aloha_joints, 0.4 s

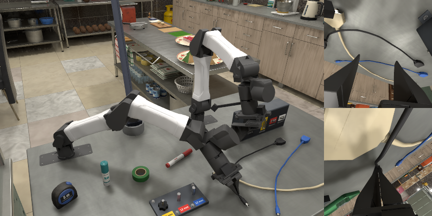R joints 51 63 45 28 108 53, 492 199 15, 66 32 -68, 0 90 43, 3. L joints -4 -6 112 56 97 24, 342 326 113, 29 15 -94, -49 87 -1, 75. Camera 942 -262 679, -79 34 -50, 39 92 0
[-0.077, -0.100, 1.947, 0.982, 1.700, 0.417, 1.00, 0.885, 1.091, 0.788, 0.486, 1.880, 0.921, 0.04]

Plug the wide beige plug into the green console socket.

[-0.077, -0.100, 1.947, 0.982, 1.700, 0.417, 1.00, 0.850, 1.093, 0.720, 0.575, 1.777, 0.934, 0.00]
